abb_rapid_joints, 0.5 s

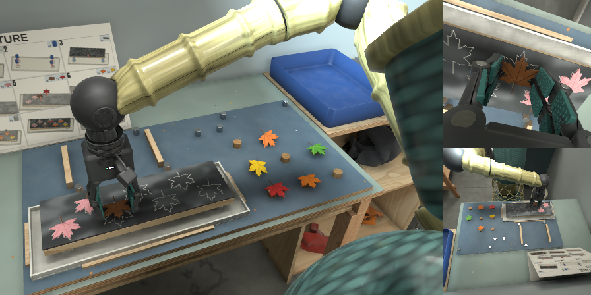R joints 121 12 72 110 115 70 -87, 568 169 96, 3 1 -100, 7 100 2, 53. Torso joints 482. Camera 26 230 649, 69 -37 -62, -44 -89 4
MoveAbsJ [121.1,11.6,72.2,109.6,114.6,70.4,-86.8], vmax, fine, tool0;
g_MoveTo 53.2;
Set_torso [482.3];

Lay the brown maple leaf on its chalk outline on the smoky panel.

MoveAbsJ [120.6,11.4,71.7,109.9,113.8,69.7,-85.9], vmax, fine, tool0;
g_MoveTo 47.4;
